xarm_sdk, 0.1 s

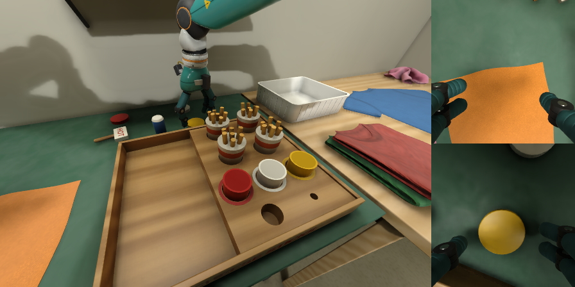R 596 -115 34, 8 4 -100, 49 -87 0, 75, tips 0 -47 145, 12 45 147, -12 46 146. L 458 271 152, 17 -4 -99, -26 -97 0, 77, tips 0 48 145, 12 -46 146, -12 -46 146. Base. Head -20 40. Camera 188 -29 271, 72 -26 -64, -34 -94 0
right.set_servo_cartesian([596.4, -114.7, 34.4, 179.8, -5.4, 29.5])
right.set_gripper_position(507)
right.move_thumb(0.0, -46.7, 145.5)
right.move_index(11.5, 45.4, 146.5)
right.move_middle(-11.5, 45.9, 146.4)
left.set_servo_cartesian([458.5, 270.8, 152.2, -179.9, -9.8, -14.9])
left.set_gripper_position(517)
left.move_thumb(0.0, 47.6, 145.4)
left.move_index(11.5, -46.1, 146.5)
left.move_middle(-11.5, -46.2, 146.5)
base.move(0.0, 0.0, 0.0)
head.move(-20.0, 40.1)

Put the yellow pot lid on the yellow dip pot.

right.set_servo_cartesian([599.7, -114.0, 25.3, 180.0, -4.0, 29.5])
right.set_gripper_position(475)
right.move_thumb(0.0, -42.7, 145.5)
right.move_index(11.5, 41.4, 146.5)
right.move_middle(-11.5, 42.9, 146.4)
left.set_servo_cartesian([458.6, 270.5, 151.9, -179.9, -9.8, -14.9])
left.set_gripper_position(520)
left.move_thumb(0.0, 47.8, 145.4)
left.move_middle(-11.5, -45.9, 146.4)
base.move(0.2, 0.0, 0.0)
